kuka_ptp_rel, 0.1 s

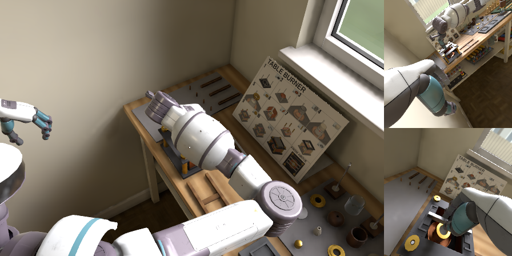R joints 92 56 -66 118 39 -105 104, 716 -307 137, 12 3 -99, 61 -79 5, 4, tips 20 45 153, 33 68 155, 8 69 154. L joints 121 75 -83 137 97 -60 4, 500 177 255, 1 0 -100, -50 86 -1, 58, tips 21 -19 153, 30 -97 154, 6 -97 155. Torso joints 452. Base. Camera -123 -447 1100, 66 10 -75, 15 -99 0

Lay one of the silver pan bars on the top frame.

R: PTP_REL {A1 -0.31, A2 0.32, A3 0.09, A4 0.30, A5 -0.18, A6 0.42, A7 0.32}
R: GRIP(0.0)
L: PTP_REL {A1 0.02, A2 -0.01, A3 0.01, A4 0.04, A5 -0.02, A6 -0.02, A7 0.07}
L: GRIP(57.7)
